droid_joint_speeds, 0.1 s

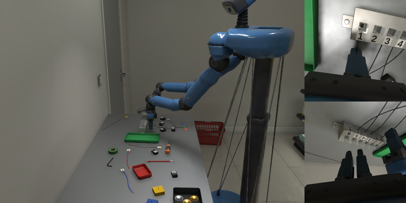R joints -13 42 46 31 -69 -62, 700 37 112, 21 55 -81, -93 36 0, 13. L joints -10 31 59 0 -90 -140, 610 127 31, 0 1 -100, 50 -87 0, 1. Torso joints 770. Base. Camera -426 1662 853, 52 -79 -32, -84 -55 -2

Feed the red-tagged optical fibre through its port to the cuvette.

[0.00, 0.00, 0.00, 0.00, 0.00, 0.00, 0.87, 0.02, 0.08, -0.13, 0.00, 0.05, -0.02, 1.00, 0.000, 0.000, 0.000, 0.00]
